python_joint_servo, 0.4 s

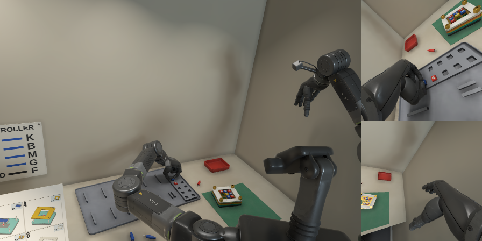R joints 148 8 -78 42 -94 106 -145, 545 -85 1293, 0 0 -100, 100 -1 0, 96, tips 15 -12 123, 21 106 124, 4 106 125, -13 107 122, -28 104 102. L joints 90 60 -75 67 112 -62 -48, 618 388 820, 5 -5 -100, -67 74 -7, 0, tips 17 -38 106, 19 -53 107, 6 -45 64, -10 -41 58, -21 -41 52. Torso joints 163. Base. Camera -459 280 1599, 92 8 -39, 14 -99 10
right.servo_j([2.579, 0.143, -1.355, 0.737, -1.641, 1.853, -2.534])
right.gripper.move(0.096)
right.move_thumb(0.015, -0.012, 0.123)
right.move_index(0.021, 0.106, 0.124)
right.move_middle(0.004, 0.106, 0.125)
right.move_ring(-0.013, 0.107, 0.122)
right.move_little(-0.028, 0.104, 0.102)
left.servo_j([1.569, 1.044, -1.316, 1.170, 1.956, -1.087, -0.839])
left.gripper.move(0.000)
left.move_thumb(0.017, -0.038, 0.106)
left.move_index(0.019, -0.053, 0.107)
left.move_middle(0.006, -0.045, 0.064)
left.move_ring(-0.010, -0.041, 0.058)
left.move_little(-0.021, -0.041, 0.052)
torso.move(0.163)
base.move(0.000, 0.000, 0.000)

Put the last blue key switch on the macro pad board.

right.servo_j([2.577, 0.146, -1.355, 0.743, -1.641, 1.852, -2.531])
left.servo_j([1.655, 1.054, -1.347, 1.271, 1.945, -1.122, -0.749])
left.move_thumb(0.018, -0.041, 0.105)
left.move_index(0.020, -0.050, 0.106)
